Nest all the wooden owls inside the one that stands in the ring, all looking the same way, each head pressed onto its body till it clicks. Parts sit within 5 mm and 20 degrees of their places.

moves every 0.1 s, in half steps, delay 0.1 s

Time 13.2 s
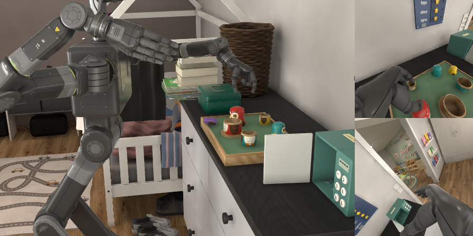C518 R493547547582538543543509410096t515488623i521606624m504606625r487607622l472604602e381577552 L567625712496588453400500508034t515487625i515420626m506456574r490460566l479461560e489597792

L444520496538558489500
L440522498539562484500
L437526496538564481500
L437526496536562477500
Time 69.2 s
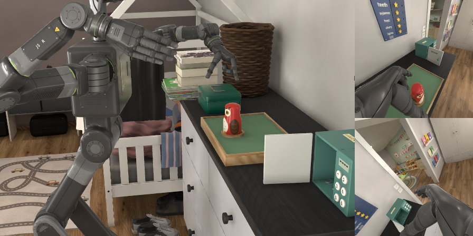C518 R493547546582537543543509410096t515488623i521606624m504606625r487607622l472604602e381577552 L544605694477584450409500542072t515512623i515394624m506456574r490459566l478461560e489579793

hold
hold
hold
hold
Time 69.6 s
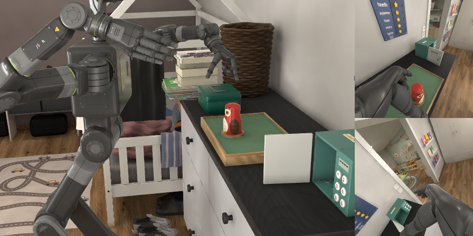C518 R493547547582538543543509410096t515488623i521606624m504606625r487607622l472604602e381577552 L544606694477584450409500542072t515512623i515394624m506456574r490459566l478461560e489579793

hold
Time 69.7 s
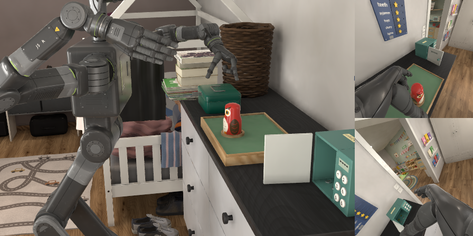C518 R493547547582538543543509410096t515488623i521606624m504606625r487607622l472604602e381577552 L544606694477584450409500542072t515512623i515394624m506456574r490459566l478461560e489579793

hold
hold
hold
hold
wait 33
done
